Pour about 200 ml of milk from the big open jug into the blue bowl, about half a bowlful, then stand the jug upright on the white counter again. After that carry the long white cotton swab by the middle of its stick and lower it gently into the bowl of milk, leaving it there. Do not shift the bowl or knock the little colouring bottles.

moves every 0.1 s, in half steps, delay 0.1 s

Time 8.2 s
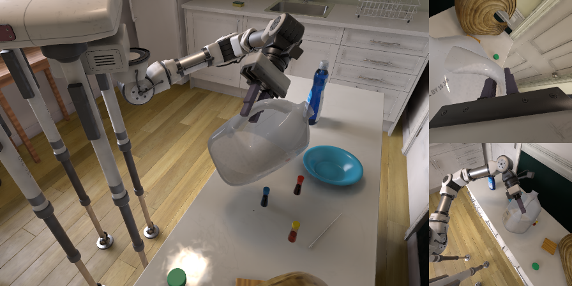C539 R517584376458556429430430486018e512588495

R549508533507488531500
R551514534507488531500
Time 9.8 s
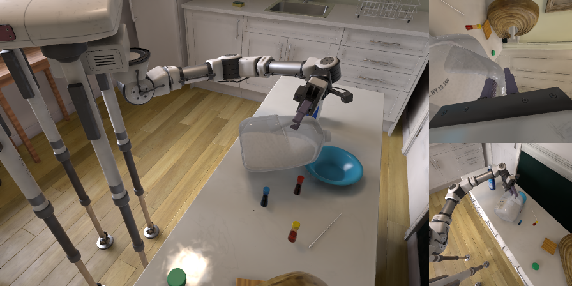C539 R550605397444529422499406466018e513608497

hold
hold
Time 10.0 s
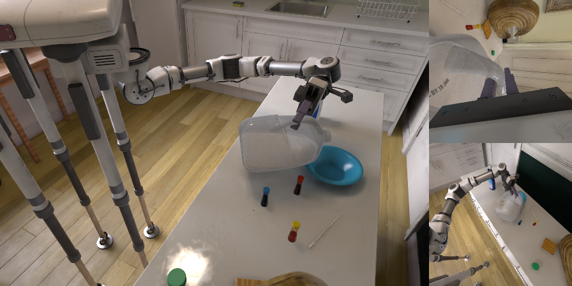C539 R550605397444529422498406466018e513607497

R497492501
hold
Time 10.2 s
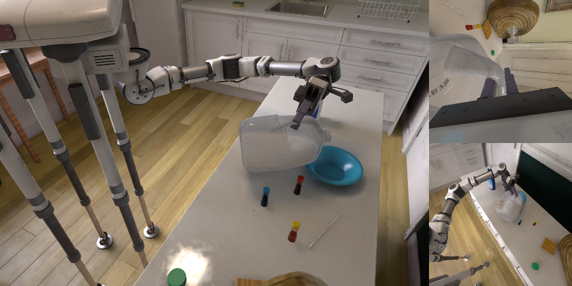C539 R550605397444529422498406466018e513607497

R497492501
R497494501500500506500
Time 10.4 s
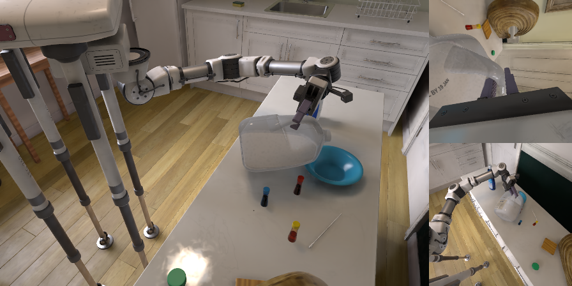C539 R550604397444529422498406466018e513607497

hold
R499494502
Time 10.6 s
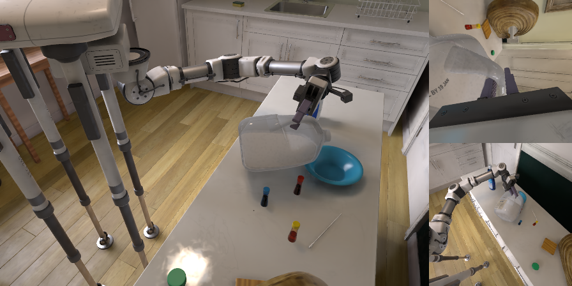C539 R550604397444529422499406466018e513607497

R499492502501500507500
R500490500500500511500
